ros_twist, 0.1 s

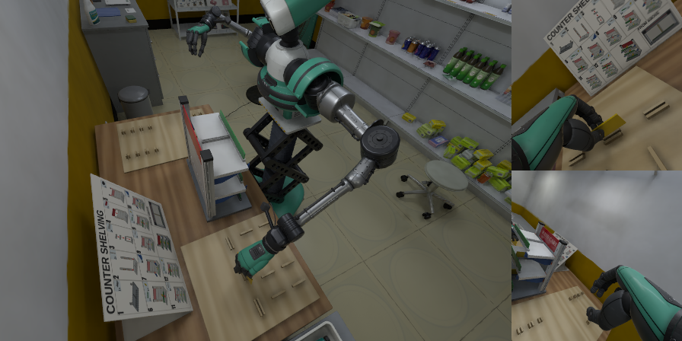R 303 -350 1092, 34 41 -85, 75 43 50, 25, tips 15 27 124, 24 66 126, 6 67 125, -10 40 66, -22 39 60. L 454 550 814, 10 1 -100, -99 -3 -10, 0, tips 15 -41 124, 23 -54 125, 6 -53 125, -9 -41 57, -21 -40 52. Base. Camera 602 772 1582, -35 -56 -75, -89 44 9

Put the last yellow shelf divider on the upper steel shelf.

right_twist: {linear: {x: 0.000, y: 0.000, z: 0.000}, angular: {x: 0.00, y: 0.00, z: 0.00}}
right_gripper: {position: 0.024}
right_thumb: {thumb_x: 0.000, thumb_y: 0.000, thumb_z: 0.000}
right_index: {index_x: 0.000, index_y: 0.000, index_z: 0.000}
right_middle: {middle_x: 0.000, middle_y: 0.000, middle_z: 0.000}
right_ring: {ring_x: 0.000, ring_y: 0.000, ring_z: 0.000}
right_little: {little_x: 0.000, little_y: 0.000, little_z: 0.000}
left_twist: {linear: {x: -0.002, y: 0.004, z: 0.247}, angular: {x: 0.00, y: 0.00, z: 0.00}}
left_gripper: {position: 0.000}
left_thumb: {thumb_x: 0.000, thumb_y: 0.000, thumb_z: 0.000}
left_index: {index_x: 0.000, index_y: 0.000, index_z: 0.000}
left_middle: {middle_x: 0.000, middle_y: 0.000, middle_z: 0.000}
left_ring: {ring_x: -0.009, ring_y: -0.007, ring_z: -0.007}
left_little: {little_x: 0.000, little_y: 0.000, little_z: 0.000}
cmd_vel: {linear: {x: 0.000, y: 0.000}, angular: {z: 0.00}}
